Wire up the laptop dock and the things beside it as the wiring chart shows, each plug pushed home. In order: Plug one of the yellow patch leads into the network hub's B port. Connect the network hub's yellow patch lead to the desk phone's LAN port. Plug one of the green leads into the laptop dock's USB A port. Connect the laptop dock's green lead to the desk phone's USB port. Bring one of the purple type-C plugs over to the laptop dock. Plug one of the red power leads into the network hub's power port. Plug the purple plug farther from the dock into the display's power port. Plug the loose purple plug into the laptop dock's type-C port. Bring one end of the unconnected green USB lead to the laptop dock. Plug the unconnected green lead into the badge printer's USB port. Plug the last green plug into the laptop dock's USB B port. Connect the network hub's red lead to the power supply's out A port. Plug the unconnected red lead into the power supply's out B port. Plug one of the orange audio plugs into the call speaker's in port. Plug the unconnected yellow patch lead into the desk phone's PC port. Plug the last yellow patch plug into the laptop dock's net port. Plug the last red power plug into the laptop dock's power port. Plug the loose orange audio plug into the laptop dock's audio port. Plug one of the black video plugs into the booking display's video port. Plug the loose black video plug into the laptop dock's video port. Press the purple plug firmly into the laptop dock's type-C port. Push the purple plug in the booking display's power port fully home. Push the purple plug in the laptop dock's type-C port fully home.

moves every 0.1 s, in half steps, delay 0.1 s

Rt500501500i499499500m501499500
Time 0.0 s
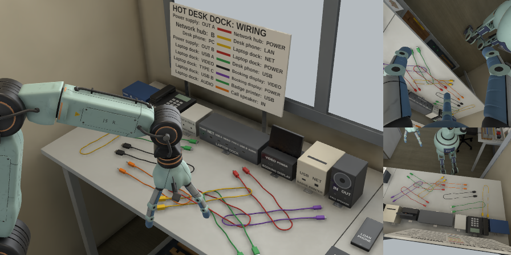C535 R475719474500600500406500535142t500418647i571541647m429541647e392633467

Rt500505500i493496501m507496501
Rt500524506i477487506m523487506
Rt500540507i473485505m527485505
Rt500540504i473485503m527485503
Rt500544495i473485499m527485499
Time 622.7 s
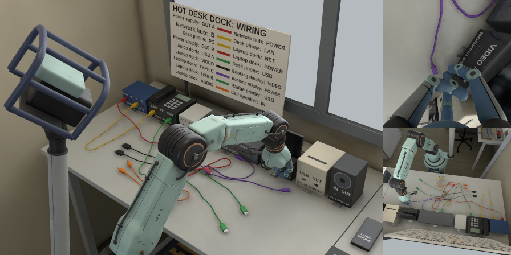C535 R556780567514597518572478565016t500528602i508505647m492505646e481696506

R504490484489586513500
R507492484491582512500
R507494484494572513500
R507492484496552509500
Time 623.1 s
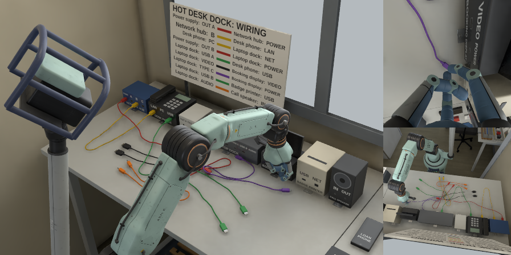C535 R557778563511599503599489512016t500529602i508505647m492505646e483699508

R508494486499530505500
R506494490499512503500
hold
hold
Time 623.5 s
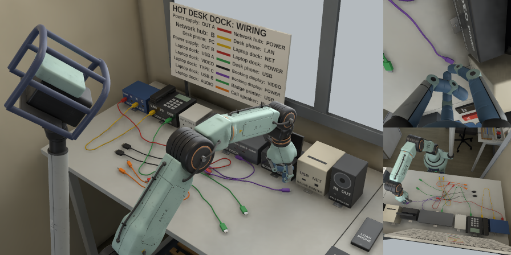C535 R558776560507600499599493492016t500529602i508505647m492505646e485701509

hold
Ri505503500m496502500
Ri508505500m492505500
hold
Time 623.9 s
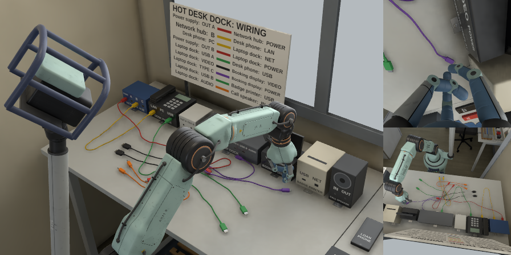C535 R558776561507600499599493492019t500528602i511506646m490506646e486701509

hold
Ri502501500
hold
hold
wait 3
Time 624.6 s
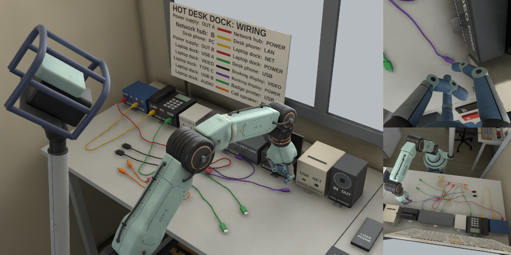C535 R558776561507600499599493493028t500529602i516510647m484510646e485701509

hold
R500504500
R500508500500498500500
R500510500
R500510500500496500500
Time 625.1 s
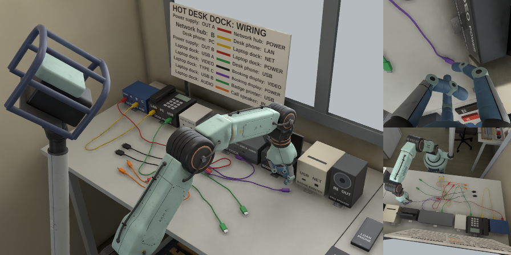C535 R558777561507600499600493493028t500528602i516510647m484510646e486701509

R500510500
R500510500500496500500
R498510501
R498510501501498502500
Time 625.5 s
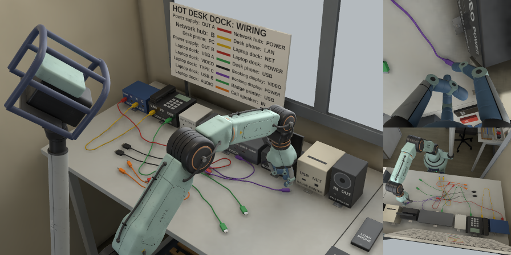C535 R558780561507600500600493496028t500529602i516510647m484510646e486702509

R500510500501496502500
R500510500
R500510500500498500500
R500510500500496500500
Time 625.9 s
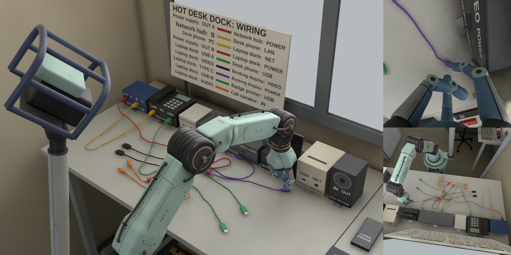C535 R558782561506600500600494498028t500528602i516510647m484510646e486702509

R500510500500496500500
R500510500500496500500
R500510500
R500510500498498501500
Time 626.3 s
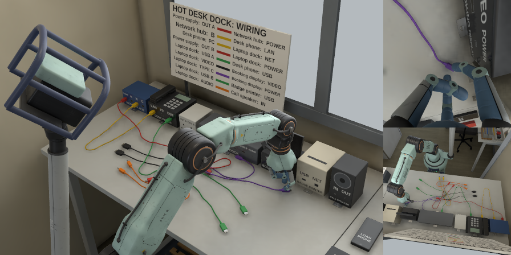C535 R558784561506600500600494501028t500529602i516510647m484510646e486702509

R498510501498496501500
R498510501500496500500
R500510500
R500510500
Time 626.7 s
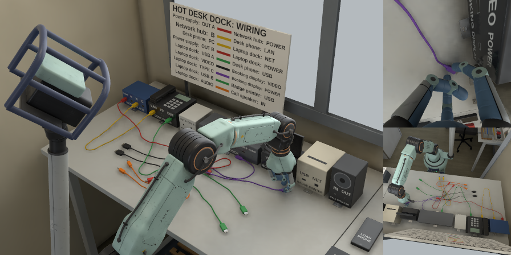C535 R557786561506600500600494503028t500528602i516510647m484510646e487703510

R500510500
R500508500
R500508500
R500510500
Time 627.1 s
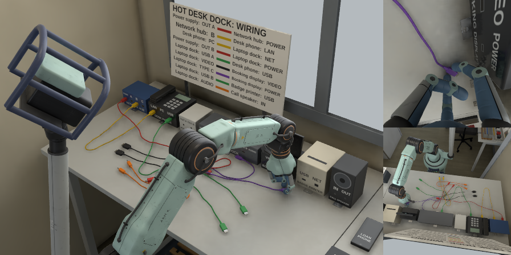C535 R558788561506600500600494503028t500529602i516510647m484510646e487703510

R500510500
R500500500
Rm499500501
hold
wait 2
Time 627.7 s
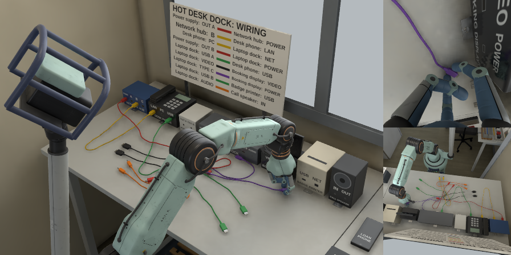C535 R558789561506600500600494503028t500529602i517510646m484510647e487704510

Rm499499500
hold
Rm498499500
R499500498
Rm499500500
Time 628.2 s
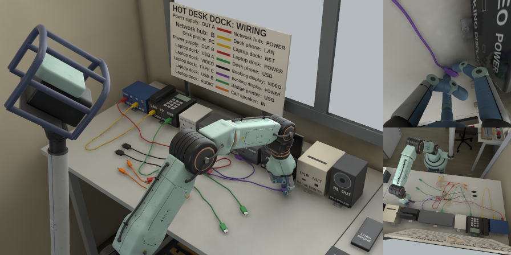C535 R558789561506600500600494503028t500528602i517510646m483509646e487704510

Rm499501500
Rm501501500
hold
Ri497498500m503499500
Ri494496500m505497500
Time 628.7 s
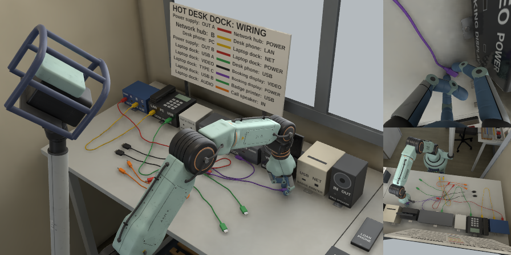C535 R557789561506600500600494503029t500528602i517510646m483510647e487703510

hold
Ri495497500m506497500
R500500500i493497499m508497499
Ri491496498m509496498
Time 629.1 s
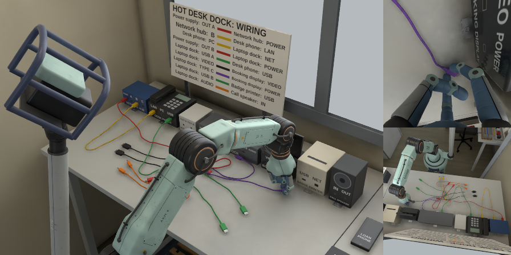C535 R557789561506600500600494503023t500529602i513507647m486507647e487703510

Ri489497497m510496497
Ri488497495m511497495
Ri487499493m511498493
Ri486500492m510500493
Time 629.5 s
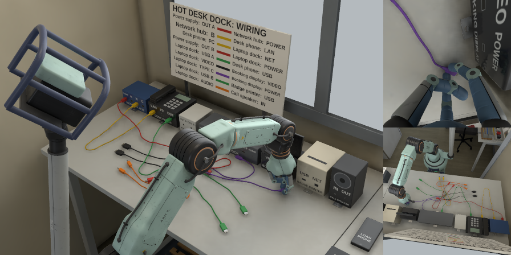C535 R558788561506600500600494503020t500528602i512505648m487506648e487703510

Ri487502492m510502493
Ri487504492m512502493
hold
hold
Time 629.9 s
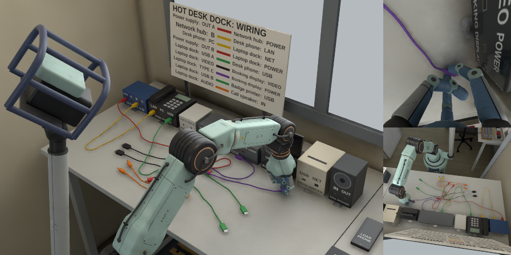C535 R557789561506600500600494503021t500528602i509506645m486509646e487703510

hold
R499494498
R495488496
R484480488500498500500
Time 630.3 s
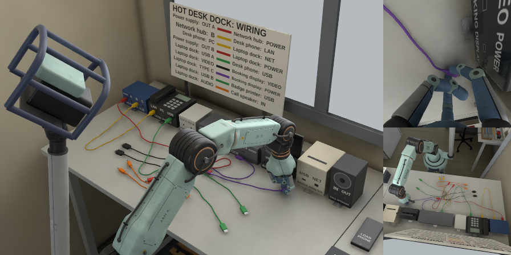C535 R557788560506600500600494503023t500528602i510508645m486510646e487703510

R476476482
R465478476500492500500
R461486472500486500500
R456490468501480502500
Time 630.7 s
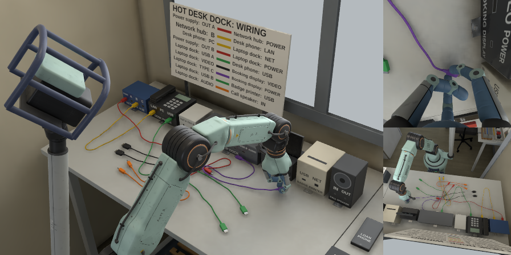C535 R552784557506600500600494506023t500529602i510508645m486510646e482697506

R454494469499478503500
R455496471498478501500
R455500471500478500500
R456502468500482500500
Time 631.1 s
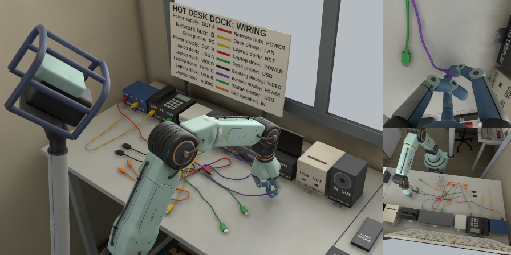C535 R542783550505600501597494522023t500528602i510508645m486510646e474689500

R455502466498488501500
R459506473
R466508478
R477508484
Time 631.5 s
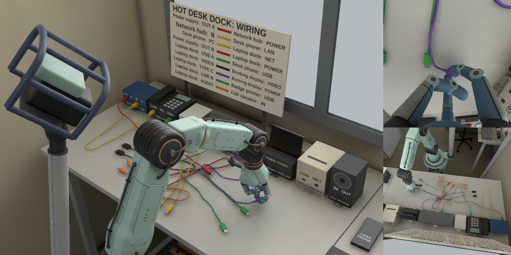C535 R533783543506600502595494532023t500529602i509508644m486510646e467684495

R488506491
R495504496
hold
R500500500
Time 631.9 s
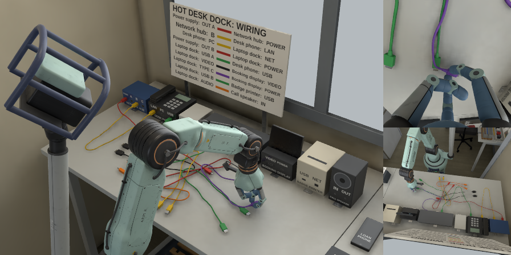C535 R529785541505600502595495531023t500528602i509508644m486510646e464683493

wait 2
R499502498
R499502498498500501500
R499504498494504506500
R502506499489508509500
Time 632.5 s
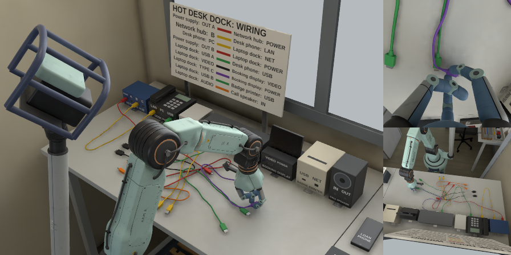C535 R529785541504600500595496531023t500529602i509508644m486510646e465683493

R502506499487510510500
R502506499487510510500
R500506500489508509500
R500506500492506509500
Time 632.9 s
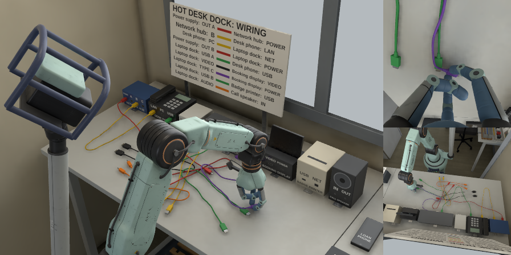C535 R529786540496600491597506524023t500528602i509508644m486510646e469686497

R500504500494504506500
R501504497
hold
R500500500
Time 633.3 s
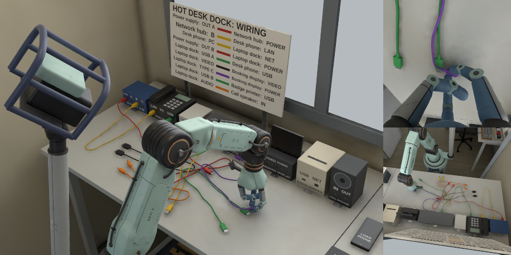C535 R529787540493599488597510521023t500529602i509508644m486510646e472688499

hold
hold
Ri507504500m498501500
Ri511506499m496502500
Ri511506498m496503500
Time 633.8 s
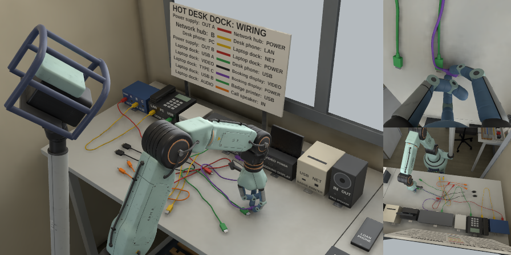C535 R529787540493599488597510521024t500528602i511509644m486511646e472688499

Ri508504499m498501500
Ri500499502m500499500
Ri497496503m501498500
Ri496496503m501498501
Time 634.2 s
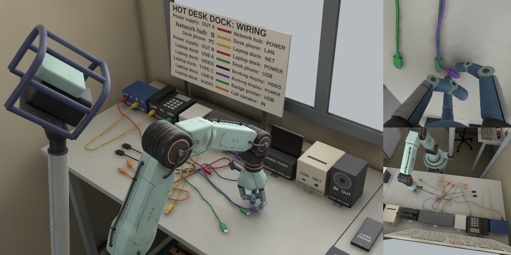C535 R529787540493599488597510521034t500529602i521514644m482512646e472688499

Rm501498501
hold
Ri499499500
hold
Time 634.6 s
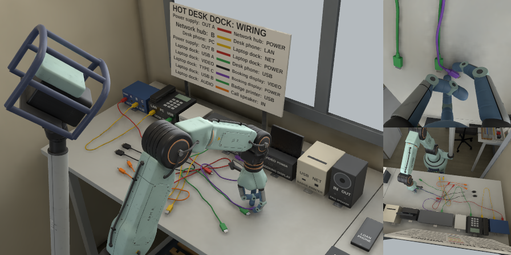C535 R529787540493599488597510521029t500529602i517511646m483510647e472688499

hold
hold
hold
hold
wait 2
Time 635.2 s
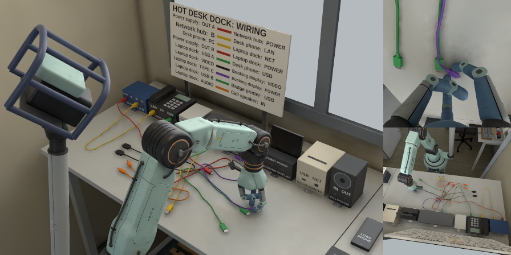C535 R529787540493599488597510521029t500529602i517510646m483510647e472688499

hold
R499500498502502499500
R497500499503504498500
R495502499506508494500
R495502499508512491500
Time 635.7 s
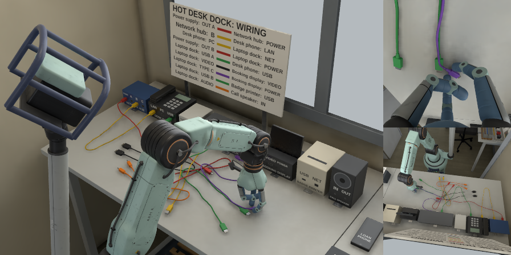C535 R529787540494599489598509520028t500528602i517510646m483510647e471687499

R495502496511514487500
R496502498513516486500
R496502498511514487500
R496502498508512491500
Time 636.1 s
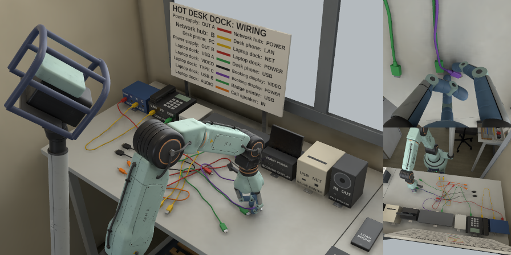C535 R528788540502600497599498510028t500529602i517510646m484510647e466684495

R497502499
R498502501501502497500
R500502500
hold
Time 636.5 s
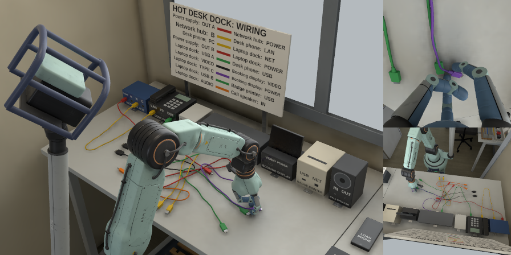C535 R527788540507600500600493504028t500528602i517510646m484510647e464683493

hold
hold
hold
hold
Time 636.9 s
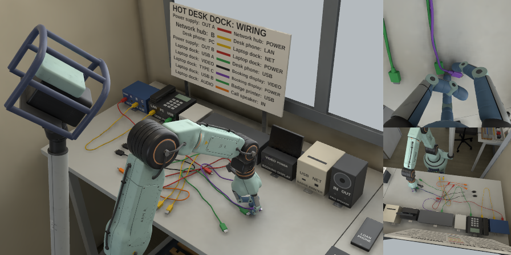C535 R527789539507600500600493504028t500528602i517510646m484510647e464682493

R502502499
hold
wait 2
Ri490494500m510494500
hold
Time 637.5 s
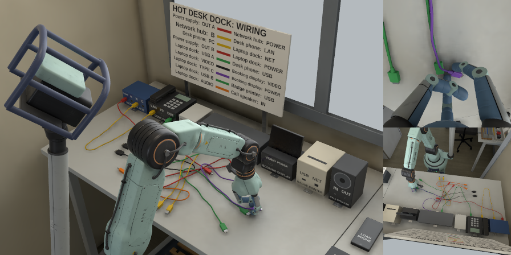C535 R528789539507600500600493504028t500529602i517510646m484510647e464683493

Ri492495500
Rm508496498
Rm508496497
Ri497499499m509496496
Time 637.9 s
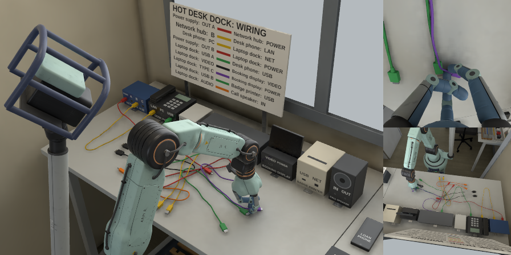C535 R528789539507600500600493504016t500528602i509505647m492504648e464683493

Ri494499498m508496495
Ri492499497m508497495
Ri490500496m508499494
Ri489501495m508500494
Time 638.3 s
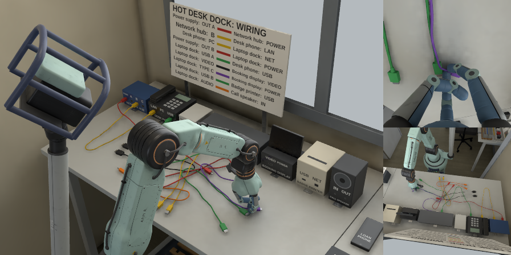C535 R528789539507600500600493504014t500528602i509503647m493502647e464683493

Ri488502495m509502493
Ri488502495m509502494
Rm512501495
Ri491499496m515500495
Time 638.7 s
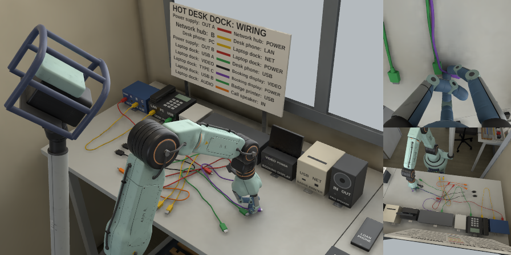C535 R528789539507600500600493504016t500529602i506506646m490505646e464683493

Ri504505498m504504497
Ri510509499m495508498
Ri510508499m490508499
Ri512507499m487504498
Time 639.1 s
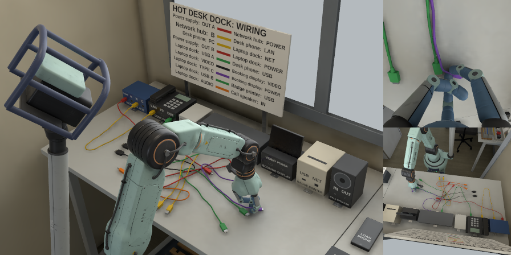C535 R528789539507600500600493504021t500528602i510510645m491510645e464683493

Ri505500501m493499501
Ri500496501m499497502
Ri498495501m503497502
Ri498496501m503498501
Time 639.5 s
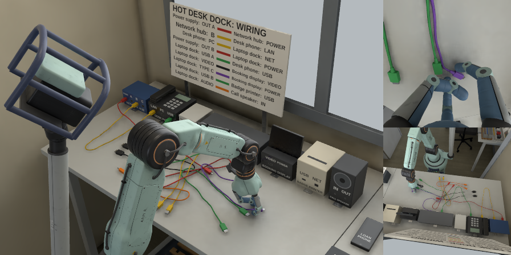C535 R528789539507600500600493504034t500529602i519514646m480512645e464683493

hold
hold
hold
hold
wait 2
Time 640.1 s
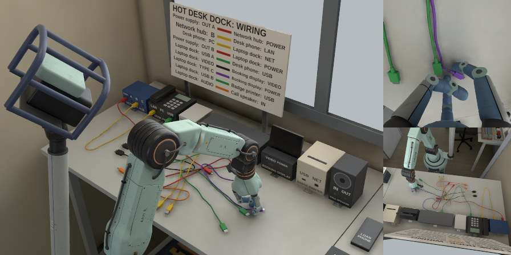C535 R528789539507600500600493504029t500529602i517510647m483510646e464683493

hold
hold
R504498500
R509498499501502502500
R509498499
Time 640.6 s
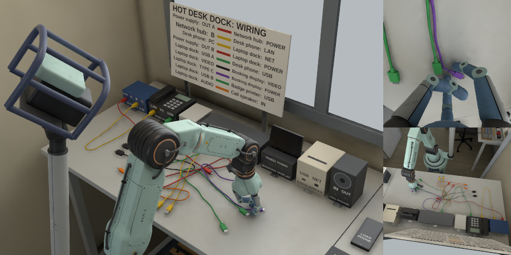C535 R528789539507600500600493504029t500528602i517510647m483510646e464683493

R512498500
R513498502498502501500
R513500502
R512500500501502502500
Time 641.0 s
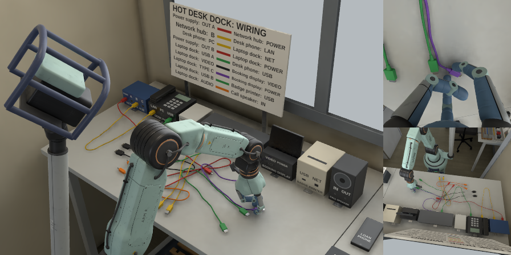C535 R530788539506600500600494503029t500529602i517510647m483510646e466684494

R506500499
R502504499
R500506500
hold
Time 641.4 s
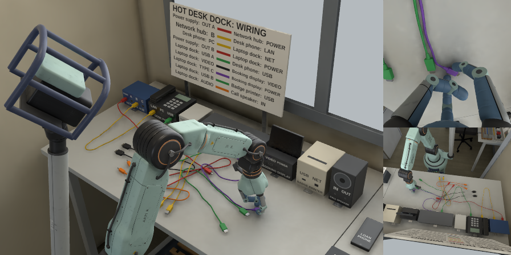C535 R532788539505600501600495502029t500528602i517510647m483510646e467684495

R500504500
R500504500
R500500500
Ri500499500m501499501
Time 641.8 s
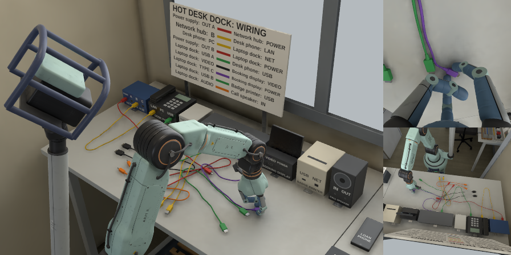C535 R532789539505600501600495502029t500528602i517510647m483510646e467684495

hold
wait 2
Rm500500499
hold
R500500500
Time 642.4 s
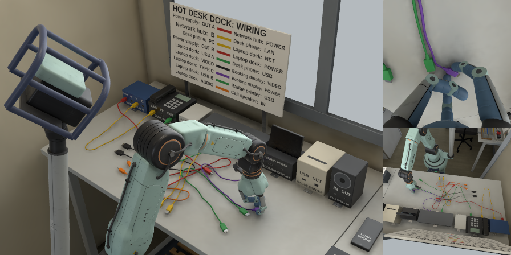C535 R532789539505600501600495502028t500529602i517509647m484509647e467684495

R500498500
Ri500501500
R500498500
hold
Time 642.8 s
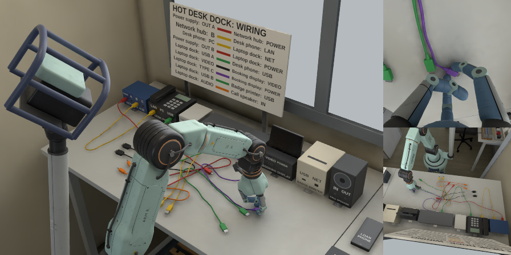C535 R532789539505600501600495502028t500528602i517509647m484509646e467684495

hold
Ri495497500m505497500
Ri493496500
hold
Rm502499500
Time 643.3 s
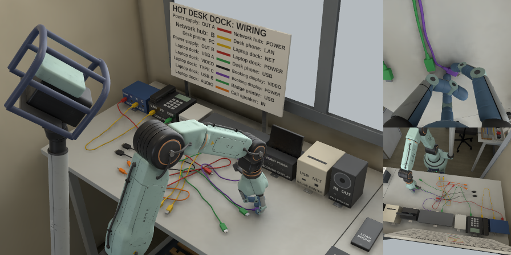C535 R532789539505600501600495502024t500528602i514508647m486508646e467684495

Ri494497499m504499500
Ri492496497m505499499
Ri491496496m507498498
Ri490496495m508498497
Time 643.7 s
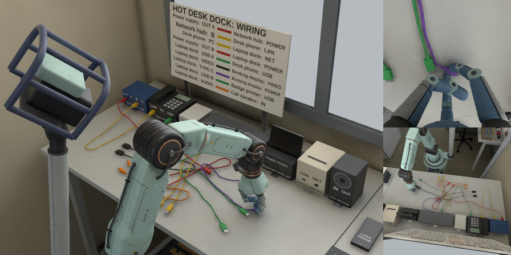C535 R532788539505600501600495502021t500529602i512506648m487507648e467684495

Ri490497494m509499497
Ri489498494m510500496
hold
hold
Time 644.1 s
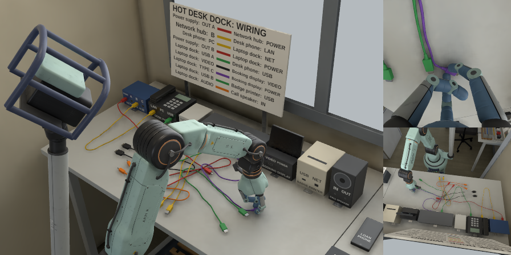C535 R532788539505600501600495502020t500528602i511504646m487506647e467684495

R500498500
R499492498
R498484497500498500500
R495480499500494500500
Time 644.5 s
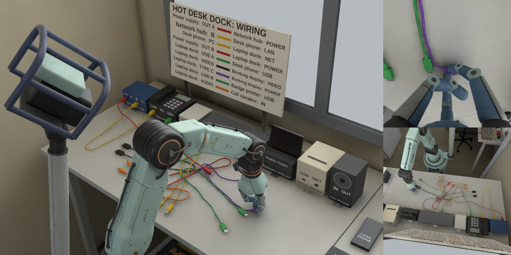C535 R532788539505600501600495502018t500528602i509504646m489507647e467684494

R487480498500480500500
R481486495500468500500
R480496493500470500500
R481502495500476500500
